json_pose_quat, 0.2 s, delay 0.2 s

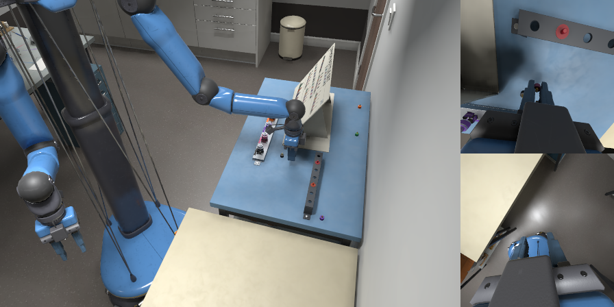R 399 -280 228, 24 -5 -97, -20 -98 0, 40. L 469 533 93, 4 2 -100, 54 -84 0, 14. Base. Camera 1067 -228 1067, -56 43 -71, 64 77 -4
{"right": {"position": [0.399, -0.280, 0.228], "rotation": [0.013, 0.987, -0.100, 0.123], "gripper": 0.040}, "left": {"position": [0.469, 0.533, 0.093], "rotation": [0.005, -0.959, -0.281, -0.023], "gripper": 0.014}, "base": [0.000, 0.000, 0.000]}

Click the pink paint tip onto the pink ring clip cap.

{"right": {"position": [0.398, -0.280, 0.228], "rotation": [0.013, 0.987, -0.100, 0.124]}, "left": {"position": [0.380, 0.532, 0.125], "rotation": [0.024, -0.956, -0.279, -0.085], "gripper": 0.000}}
